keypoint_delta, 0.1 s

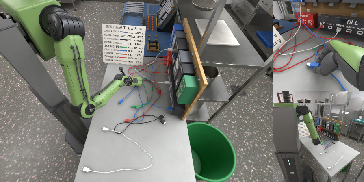R 14 793 693, -5 85 52, 100 0 10, 4, tips 16 33 124, 16 59 125, 6 44 73, -10 41 64. Base. Camera 1628, 2 79 61, 100 -2 0

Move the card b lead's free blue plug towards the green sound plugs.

R497493499503500499494500498t502525490i504474488m500500497r500500497 B500500500
